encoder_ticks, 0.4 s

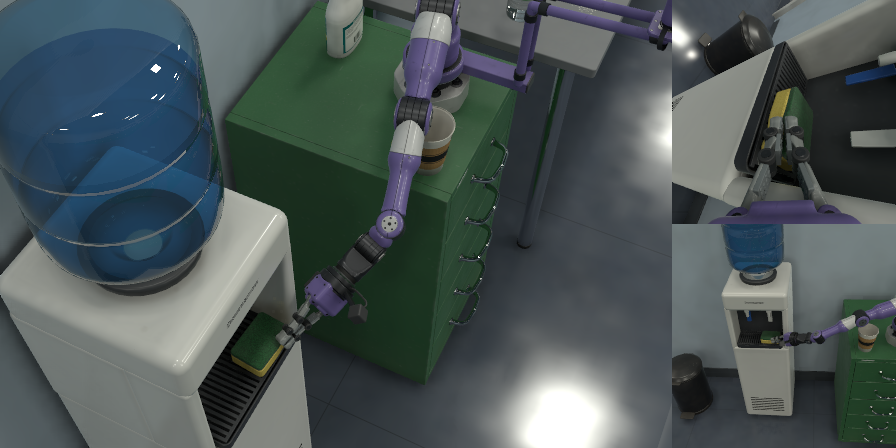R joints -13 96 25 32 -3 128, 620 5 67, 86 -34 -39, 20 -47 86, 2. Camera 1262 459 1432, -52 -29 -80, -45 89 -2
1897,3140,2329,2411,2013,3505,2

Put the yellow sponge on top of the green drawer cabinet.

1872,3121,2309,2455,2056,3499,0
